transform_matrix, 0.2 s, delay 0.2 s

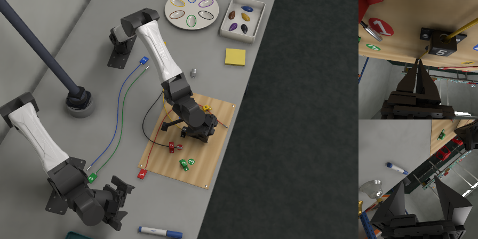R 302 -344 132, 71 32 -63, 7 86 51, 75. L 467 -34 17, 63 -7 -77, 12 99 1, 5. Camera 578 -748 1340, -14 50 -86, 97 25 -1
right matrix: -0.704 0.073 0.707 0.302 0.408 0.855 0.318 -0.344 -0.581 0.513 -0.632 0.132; gripper: 0.075
left matrix: -0.764 0.123 0.634 0.467 0.102 0.992 -0.069 -0.034 -0.638 0.011 -0.770 0.017; gripper: 0.005

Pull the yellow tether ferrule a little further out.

right matrix: -0.704 0.074 0.707 0.302 0.409 0.855 0.318 -0.344 -0.581 0.513 -0.632 0.132
left matrix: -0.762 0.123 0.636 0.477 0.101 0.992 -0.071 -0.036 -0.639 0.010 -0.769 0.019; gripper: 0.000
